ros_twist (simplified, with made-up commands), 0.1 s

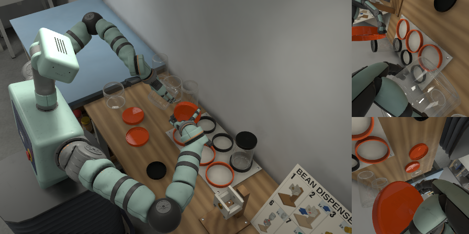R 506 -176 253, 76 65 -5, -55 60 -57, 81, tips 12 -17 100, 19 95 100, 4 95 102. L 511 9 210, 44 39 -81, -28 92 29, 81, tips 13 11 103, 18 -93 101, 4 -93 103. Base. Camera 7 -872 1173, 37 57 -74, 84 -54 0

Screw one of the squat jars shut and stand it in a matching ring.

right_twist: {linear: {x: 0.001, y: 0.090, z: 0.070}, angular: {x: -0.52, y: -0.94, z: 0.74}}
right_gripper: {position: 0.081}
right_thumb: {thumb_x: 0.000, thumb_y: 0.000, thumb_z: 0.000}
right_index: {index_x: 0.000, index_y: 0.000, index_z: 0.000}
right_middle: {middle_x: 0.000, middle_y: 0.000, middle_z: 0.000}
left_twist: {linear: {x: -0.011, y: -0.029, z: 0.040}, angular: {x: 0.38, y: -0.14, z: -0.69}}
left_gripper: {position: 0.077}
left_thumb: {thumb_x: -0.007, thumb_y: 0.010, thumb_z: 0.000}
left_index: {index_x: 0.000, index_y: 0.000, index_z: 0.000}
left_middle: {middle_x: 0.000, middle_y: 0.000, middle_z: 0.000}
cmd_vel: {linear: {x: 0.000, y: 0.000}, angular: {z: 0.00}}
